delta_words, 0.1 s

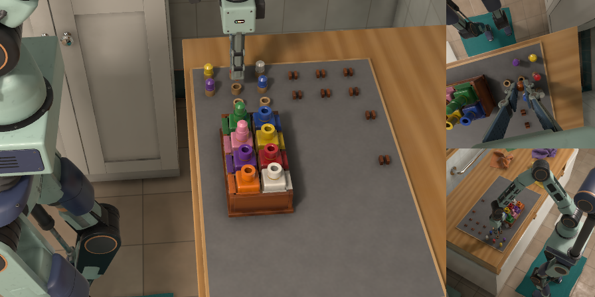R 25 952 1046, 1 100 0, -8 0 100, 17. Base. Camera 1037, 0 76 65, 100 0 0

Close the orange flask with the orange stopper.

R right 1 up 44 near 20 tipaway 0 close 7
